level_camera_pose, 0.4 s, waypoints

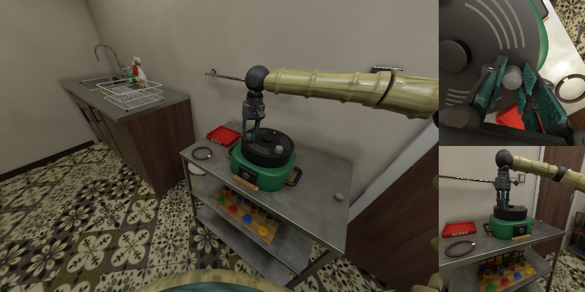R 133 350 552, 0 100 -1, -100 0 8, 26. Camera 528, 0 60 80, 100 0 0
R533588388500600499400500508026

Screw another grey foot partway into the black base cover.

R533588388500600500441500581000
